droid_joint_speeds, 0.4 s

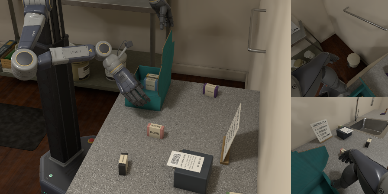R joints 55 60 -105 106 14 -61 126, 540 -138 119, 37 53 -77, 74 -66 -10, 73, tips 15 3 124, 21 91 125, 3 90 126, -12 91 122, -27 91 108. L joints 49 87 -83 117 70 -115 168, 420 234 239, 31 -21 -93, 13 -95 27, 96, tips 15 12 123, 21 -106 124, 4 -106 125, -13 -107 122, -28 -104 102. Torso joints 727. Base. Camera 1289 -1260 1031, -45 69 -57, 84 55 0

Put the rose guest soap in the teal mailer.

[-0.09, -0.13, 0.23, -0.30, -0.04, -0.28, 0.30, 0.24, 0.000, 0.000, 0.000, 0.000, 0.000, 0.000, 0.000, 0.000, 0.000, 0.000, 0.000, 0.000, 0.000, 0.000, 0.000, 0.00, -0.01, -0.01, 0.00, -0.01, 0.00, 0.00, 0.00, 0.000, 0.000, 0.000, 0.000, 0.000, 0.000, 0.000, 0.000, 0.000, 0.000, 0.000, 0.000, 0.000, 0.000, 0.000, 0.003, 0.000, 0.000, 0.000]
